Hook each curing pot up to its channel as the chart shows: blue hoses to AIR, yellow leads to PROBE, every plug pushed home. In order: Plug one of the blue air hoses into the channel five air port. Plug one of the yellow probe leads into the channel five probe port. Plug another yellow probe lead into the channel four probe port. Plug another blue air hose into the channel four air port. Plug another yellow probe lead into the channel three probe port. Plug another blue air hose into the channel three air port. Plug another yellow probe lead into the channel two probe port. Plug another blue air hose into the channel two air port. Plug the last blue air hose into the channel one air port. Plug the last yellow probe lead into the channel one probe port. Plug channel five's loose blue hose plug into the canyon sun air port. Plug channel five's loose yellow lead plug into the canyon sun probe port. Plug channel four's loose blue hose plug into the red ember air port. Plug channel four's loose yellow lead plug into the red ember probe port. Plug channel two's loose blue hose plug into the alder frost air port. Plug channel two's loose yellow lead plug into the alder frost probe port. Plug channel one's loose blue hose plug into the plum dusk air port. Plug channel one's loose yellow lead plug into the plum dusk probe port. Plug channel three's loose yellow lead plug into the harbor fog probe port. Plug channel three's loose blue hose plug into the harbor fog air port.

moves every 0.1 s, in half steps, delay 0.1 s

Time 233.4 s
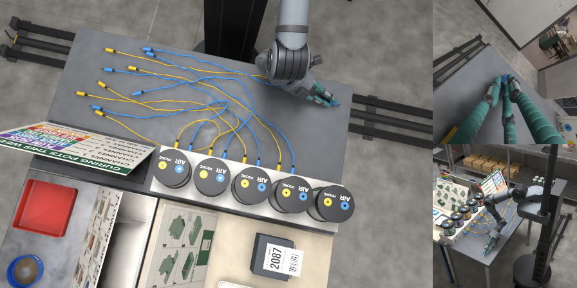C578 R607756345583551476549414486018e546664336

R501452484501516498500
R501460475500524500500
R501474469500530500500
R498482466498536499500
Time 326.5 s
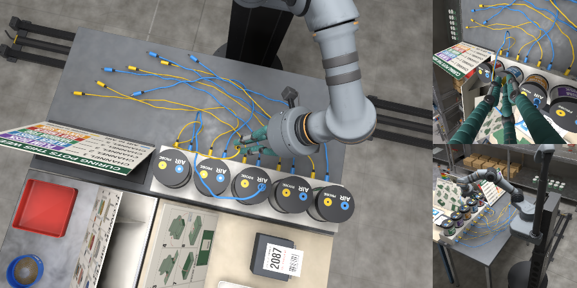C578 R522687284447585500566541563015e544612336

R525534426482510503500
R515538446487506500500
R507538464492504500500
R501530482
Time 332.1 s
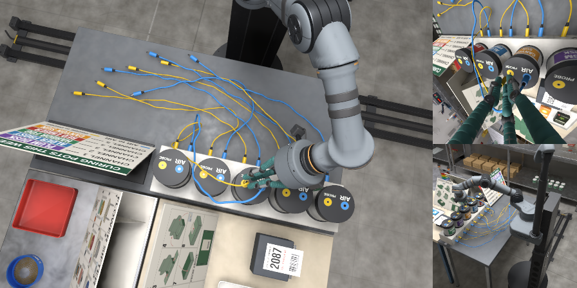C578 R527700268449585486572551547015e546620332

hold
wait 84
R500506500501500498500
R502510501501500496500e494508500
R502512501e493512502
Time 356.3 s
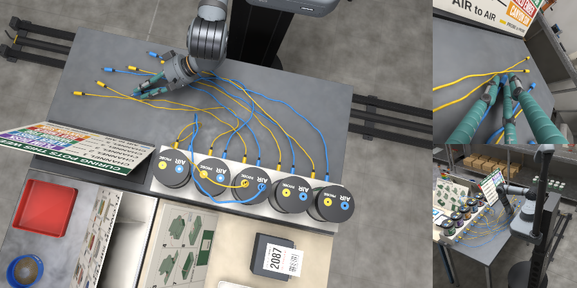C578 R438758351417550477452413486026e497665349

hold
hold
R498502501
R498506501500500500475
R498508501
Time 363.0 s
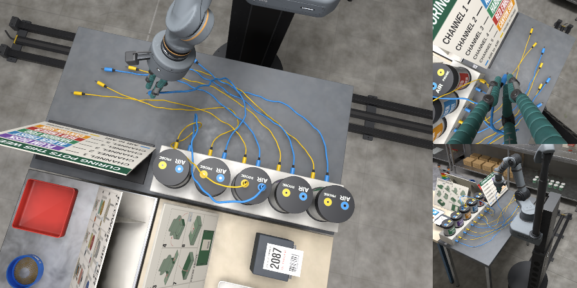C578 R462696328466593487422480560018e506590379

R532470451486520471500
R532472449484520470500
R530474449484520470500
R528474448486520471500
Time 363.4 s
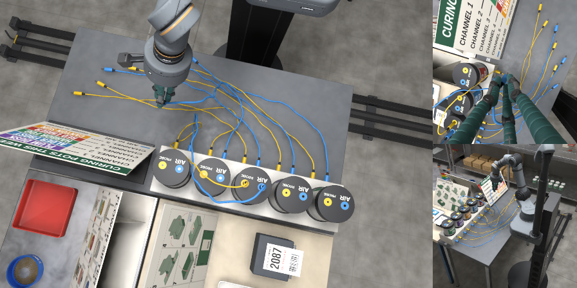C578 R469690318484597481430502572018e503591378

R527476446486520471500
R525484439485520473500
R520494429485520473500
R514504414487518475500
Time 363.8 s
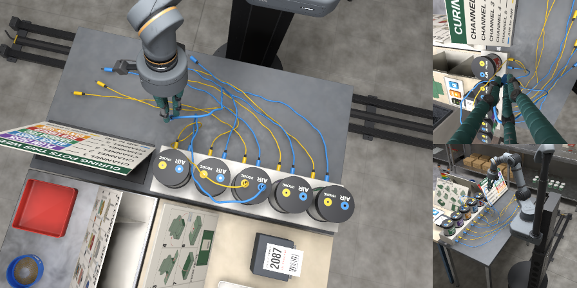C578 R474685306501596473445523580018e499594373

R508516404488516478500
R505528408489514482500
R502536419488512484500
R499540441490510491500
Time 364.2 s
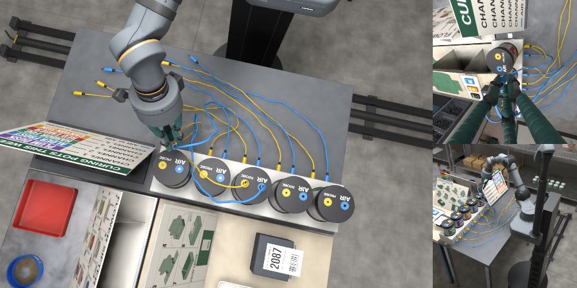C578 R476689286513593466459537583018e493603359

R499540464493506496500
R500532481
R500522492
R501512498500500500500
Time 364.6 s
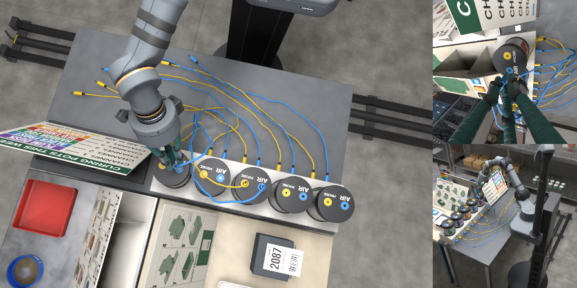C578 R475697279515591461463541583018e491607355

hold
hold
hold
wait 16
R501508502497500495500e482514511
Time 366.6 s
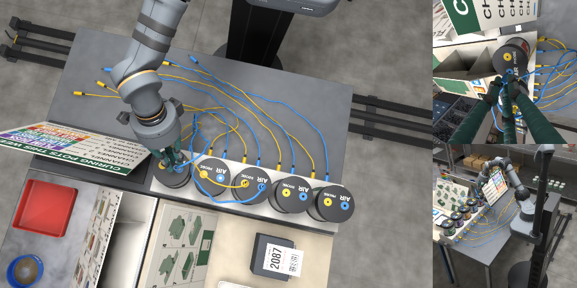C578 R476698279515591461463541583018e491607355

R507518504494500492500e472524523
R505516506e480520519
R501510502
R502508499
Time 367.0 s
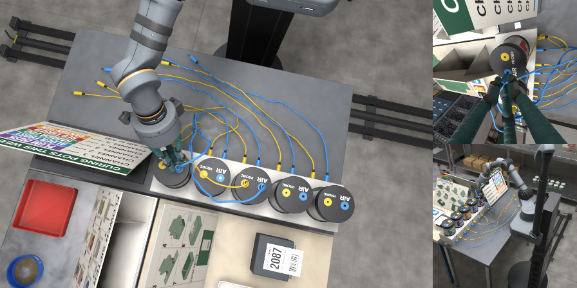C578 R476701280518589459465545582018e487611358

R502510499501500498500
R499508502
R497506503
R499508504
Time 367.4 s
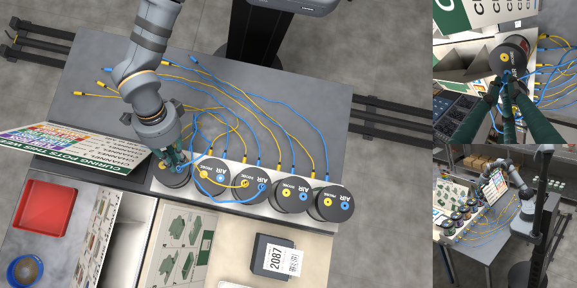C578 R477702279519589459465545582018e487611358

R499510502
hold
hold
hold
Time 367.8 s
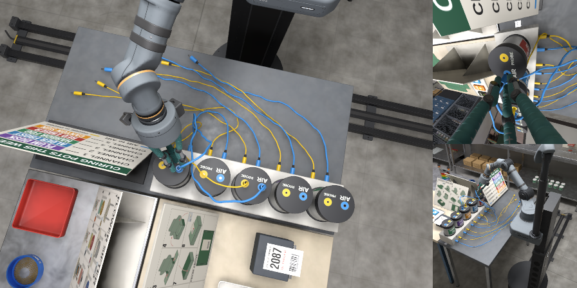C578 R477703279519589458465546582018e487612357

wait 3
R499510502
R501518502
R501524502
R501522502
R501524502
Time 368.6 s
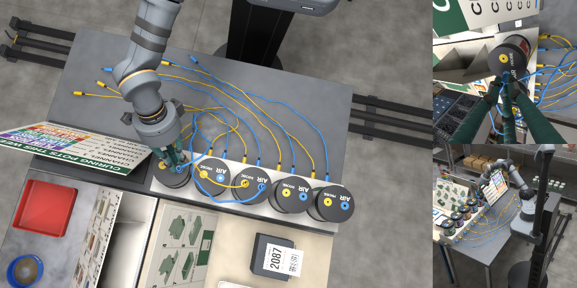C578 R477704279518588457466547581018e486612358

R501524502
R501524502
hold
R501524502
R501526502
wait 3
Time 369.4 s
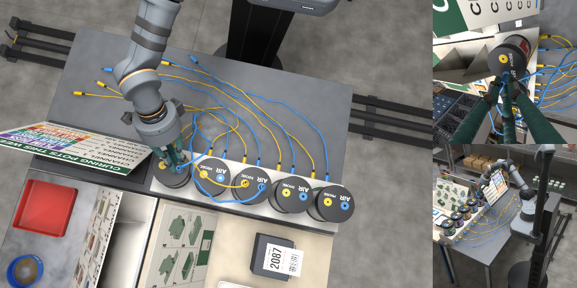C578 R477704279519588457466547581018e486612358

hold
Re499514496
hold
hold
hold
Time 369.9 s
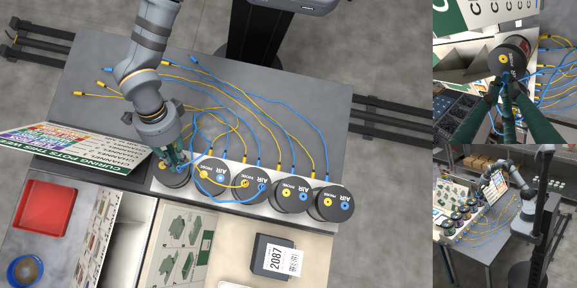C578 R477704279518588457466547581018e486613358

hold
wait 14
R501526502501500498500
R501528504499500498500
R501526504499498502500
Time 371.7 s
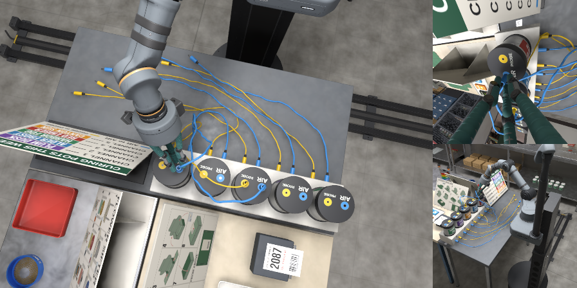C578 R477704280519587454466550580018e485615361

R504524501506498508500
R504518499508500509500
R505522497510500507500
R505524497511498504500
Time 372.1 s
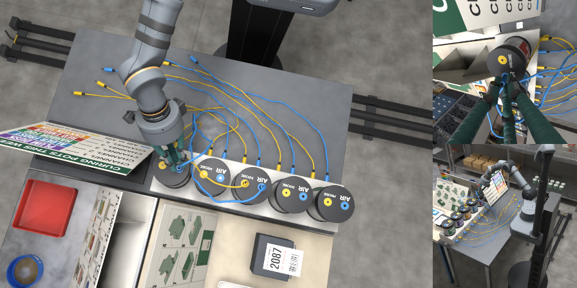C578 R477705280515588456464547581018e487614360

R503524497513498500500
R503526497513500498500
R503528497512502495500
R501528496509502492500
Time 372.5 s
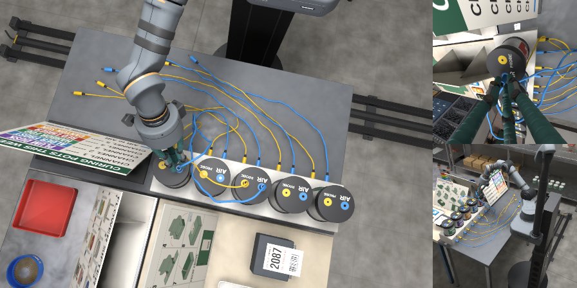C578 R477705279517590461464543583018e486615357

R501528498505500491500
R501528498502500492500
R502528499500500494500
R502528501499500498500
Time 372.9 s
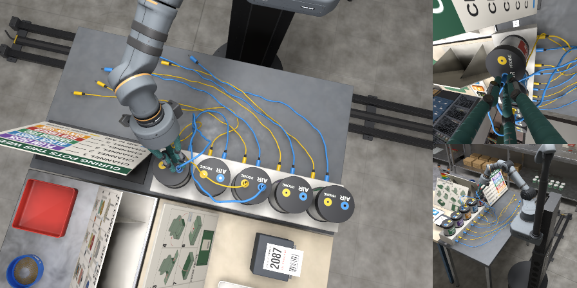C578 R476705279522588459467547582018e484617358

R502528501498500501500
R503526503499500504500
R504526501501500504500
R504526499509498505500
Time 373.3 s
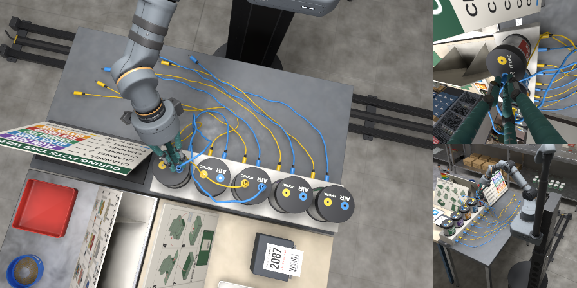C578 R476705280520586454467550580018e484616361

R505526497513498504500
hold
hold
R504526499506500502500
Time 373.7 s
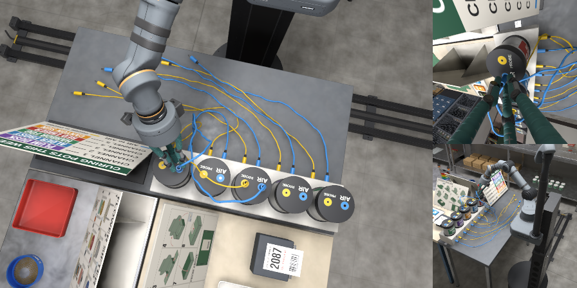C578 R477705280519588457466547581018e485616359

hold
hold
hold
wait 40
R502516499
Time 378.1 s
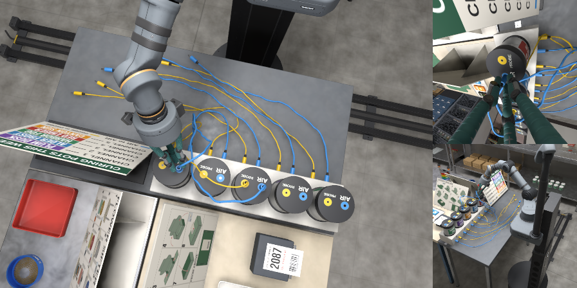C578 R477705280518588457466547581018e485616359

R501506498506498500510
R501502498
R501498498502500501509
R498490506
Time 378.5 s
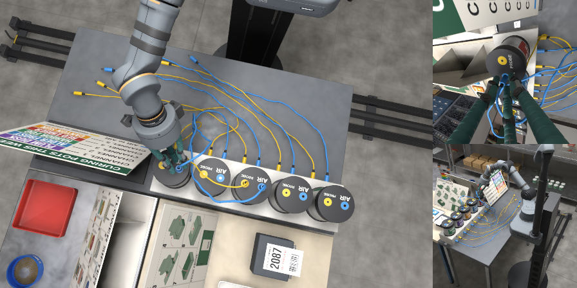C578 R477705279519589459465545582029e485616359

R495482511
R490470520
R487456529
R481442542504498501500
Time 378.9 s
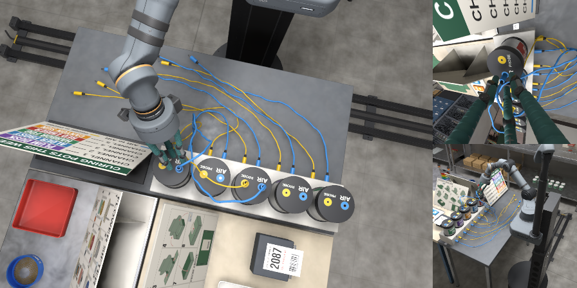C578 R475699283518589459465545582029e485612363

R475438553505496504495
R467448559510494509500
R462466564517492514500
R459486567523490520500
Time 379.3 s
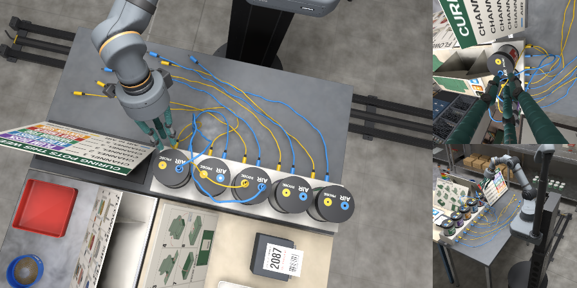C578 R468688296514593465459537584024e486605371

R456502568526488523500
R452510567528488525500
R452516563528486525500
R451522558528486525500
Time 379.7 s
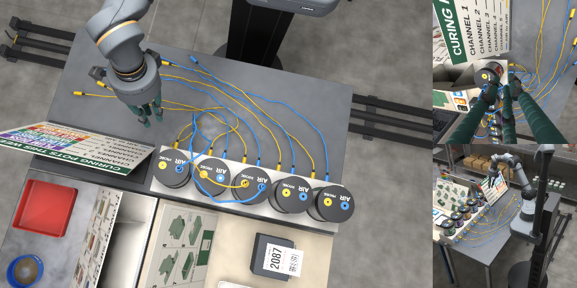C578 R458689310499599484447513584024e487603372

R449526558528486525500
R448528555528486525500
R449528556528486525500
R450530554528488525500e500514485
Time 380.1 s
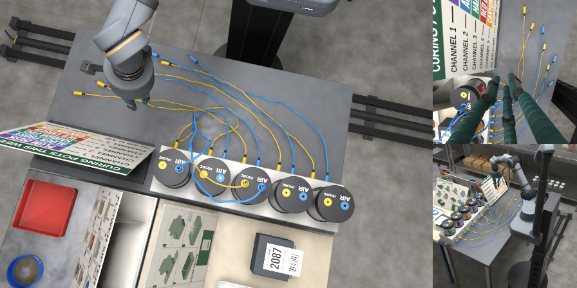C578 R448694322482598502439487578024e487603370

R449532551529488528500e499522483
R447540551527486527500e498520479
R450550547528486525500e497526474
R452564542528486525500e494540467
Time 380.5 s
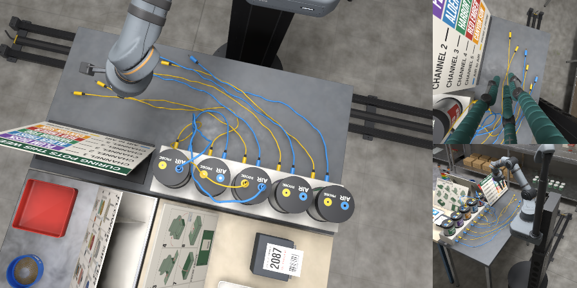C578 R437703333464591519437461567024e487608366

R451574537527486527500
R451580537525486527500
R453580538526486525500
R453580538526486525500
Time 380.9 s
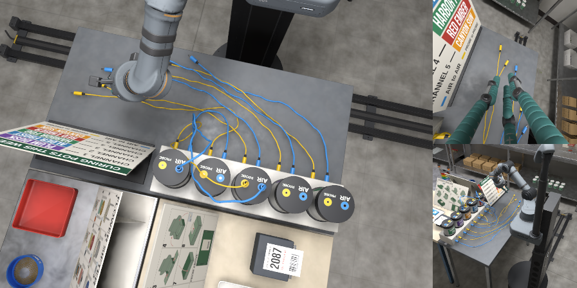C578 R426719342445578531441438551024e484621357

R453580536525486527500
R454580534525486527500
R455580532524486524500e487610473
R460578529521488521500e488610484
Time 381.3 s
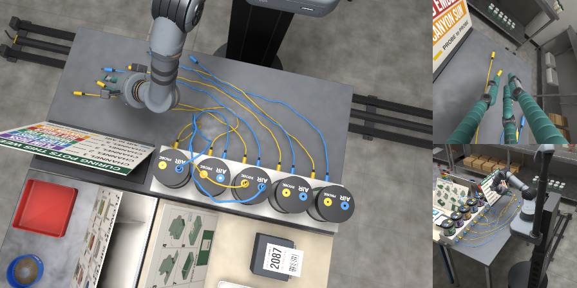C578 R416736349430560539450420532024e481642349

R465576527516490515500
R474568517510494509500
R482556511505496506500
R488540507
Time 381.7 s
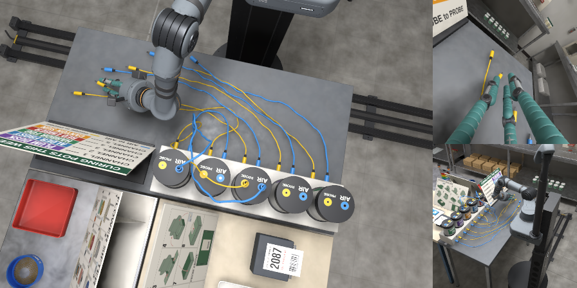C578 R410750353424550541455413523024e478660347

R494526505
R498514501
hold
hold
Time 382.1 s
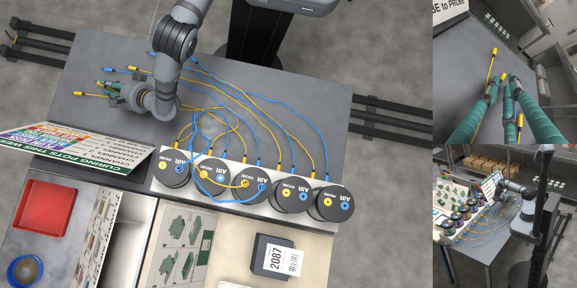C578 R409753354423550540456413523024e478664347

hold
R499500502
R495502503
R490502505500502500500
R489502507
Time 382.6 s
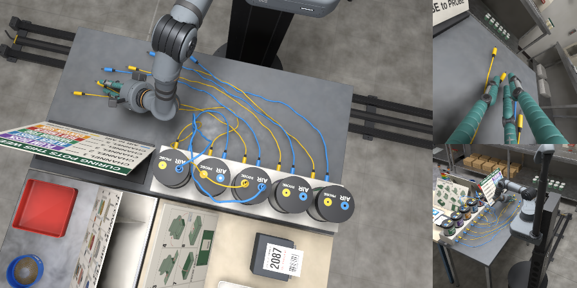C578 R408754354423550540455413523024e477664348

R492502506
R492502506
R490502505498500499500
R490504505
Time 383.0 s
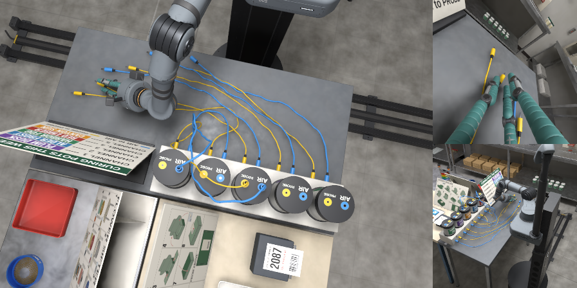C578 R406754356424550541456413523024e475664349

R492506506500502500500
R495508503
R496508499
R498508499
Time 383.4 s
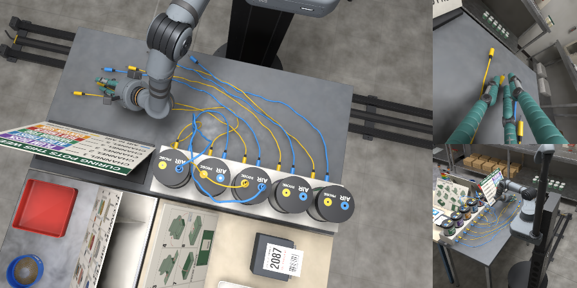C578 R405755357424550541456414524024e474666349

R498508501
R498510501
R498510501
R498510501
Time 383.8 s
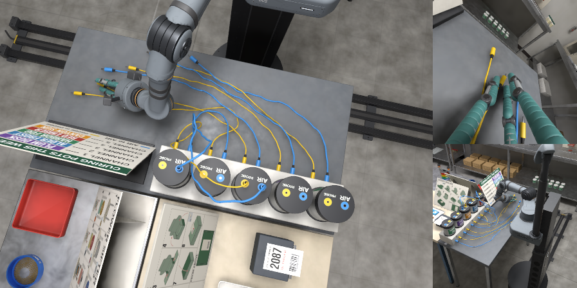C578 R404757357424550541456414524024e474668349

R498508501
R500500500
hold
hold
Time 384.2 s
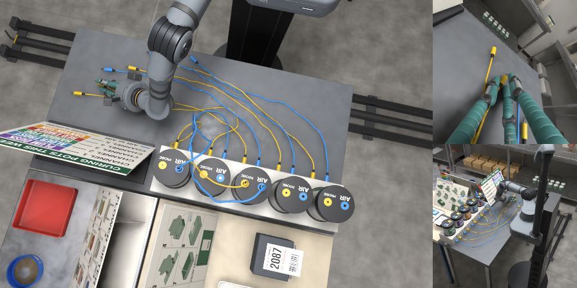C578 R404758357424550541456413524024e474668349

hold
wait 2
R499502502
R499506502500500500476
R499508502
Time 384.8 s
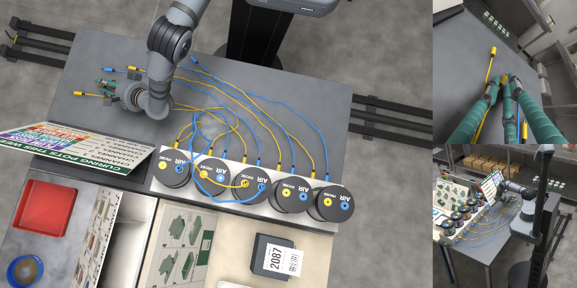C578 R404758357424550541456413524024e474668349

R499510502
hold
R499508502
hold
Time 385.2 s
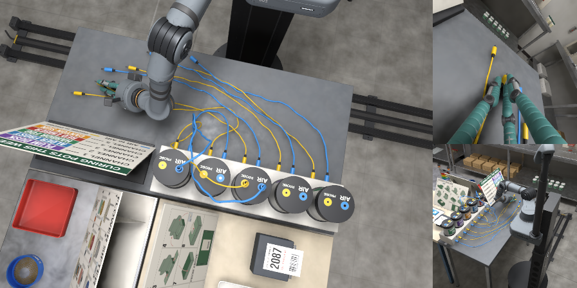C578 R404758357424550541456413524016e474669349

hold
hold
hold
hold
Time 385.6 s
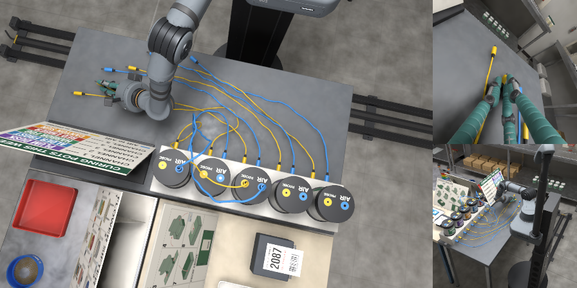C578 R404758357424550541456413524015e474669349

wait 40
R501496502499500498500
R502480501495502494500
R506454495490504493500
R511434491486508490500
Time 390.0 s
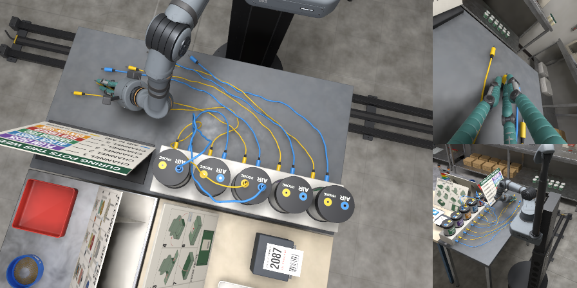C578 R405754356426554540454416528015e473662350

R519418487484512485500
R524410482479514481500
R528408477477514480500
R533412475475514480500
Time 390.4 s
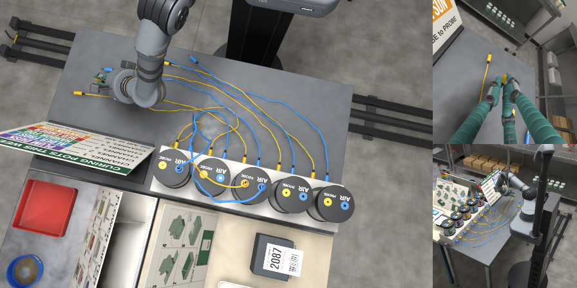C578 R410735353436568536447427544015e474636355

R536414471475516478500e514402542
R537418469474516477500e514414544
R541424469474516477500e516426545
R548430467474516477500
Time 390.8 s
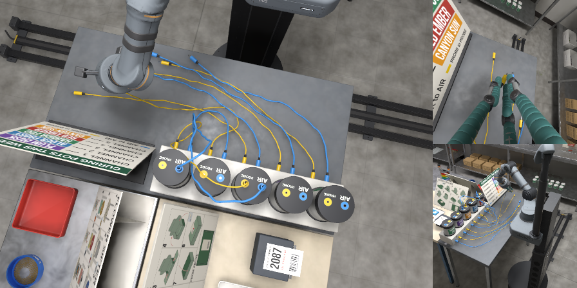C578 R418717346451583527443447562015e478617364

R555438465474514477500
R558444461473514479500
R557446463474514477500
R558444461474514477500
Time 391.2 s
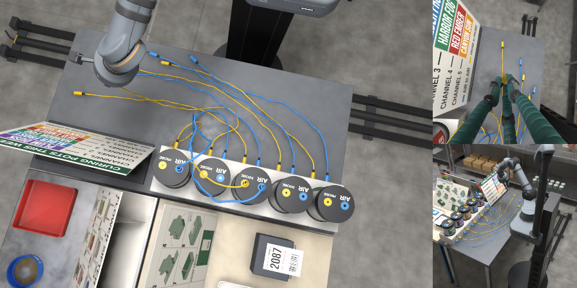C578 R430705339467593513444469577015e482607372

R558446459474516477500
R559452457474516477500
R558458453474514477500
R558462449472514477500
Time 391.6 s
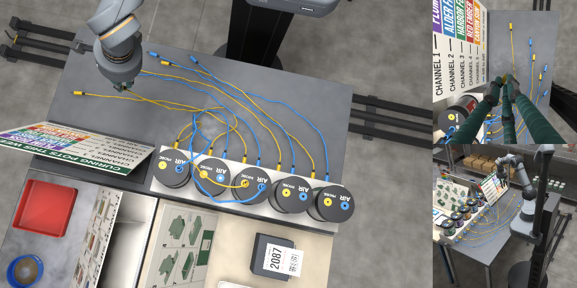C578 R442694330482598497450493586015e486601378

R556466446472514477500
R555470444472514477500
R554472441473514479500
R552474439473512479500
